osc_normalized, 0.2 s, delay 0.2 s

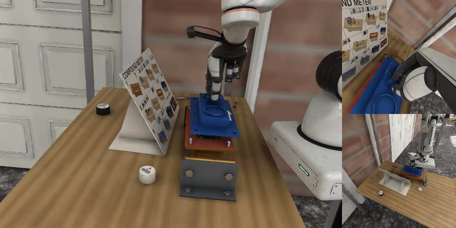R 363 -157 208, 0 -1 -100, -18 -98 1, 6, tips 22 53 176, 34 80 177, 8 80 177, -15 61 79, -31 59 72. Base. Camera 623 690 516, -13 -91 -40, -99 12 6

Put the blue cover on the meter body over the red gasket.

[0.015, 0.008, -0.031, 0.000, 0.000, 0.000, 1.00, 0.000, 0.000, 0.000, 0.000, 0.000, 0.000, 0.000, 0.000, 0.000, 0.000, 0.000, 0.000, 0.000, 0.000, 0.000, 0.000, 0.000, 0.000]
